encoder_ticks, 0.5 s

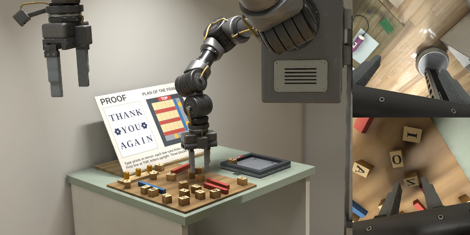R joints 78 44 -122 110 -53 -21 -150, 399 -319 54, 1 0 -100, -86 -52 -1, 38. L joints -27 135 24 104 -68 35 131, 461 470 456, 0 0 -100, 0 -100 0, 110. Torso joints 905. Camera -31 1496 621, 26 -94 -21, -97 -26 -4
2935,2554,660,3296,1442,1808,336,38,1739,3579,2321,3231,1272,2442,3537,110,905

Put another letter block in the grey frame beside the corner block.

2910,2546,658,3267,1464,1802,315,38,1738,3580,2321,3230,1272,2442,3536,110,905
